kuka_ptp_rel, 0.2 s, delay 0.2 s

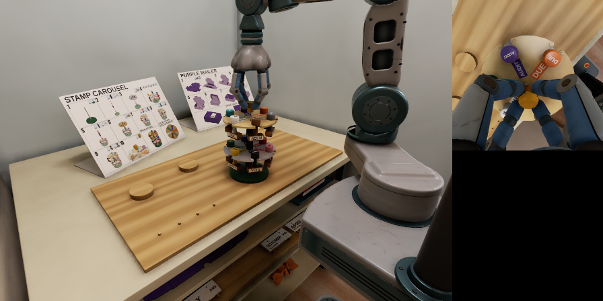R joints 43 -72 0 101 1 78 -146, 465 47 254, 0 0 -100, -100 9 0, 22, tips 0 -20 157, 22 0 157, 0 21 158, -20 0 157. Torso joints 585. Base. Camera -85 543 452, 73 -53 -43, -60 -80 -2

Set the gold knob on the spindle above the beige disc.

PTP_REL {A1 0.10, A2 -0.10, A3 0.13, A4 0.59, A5 -0.16, A6 -0.86, A7 0.14}
GRIP(7.7)
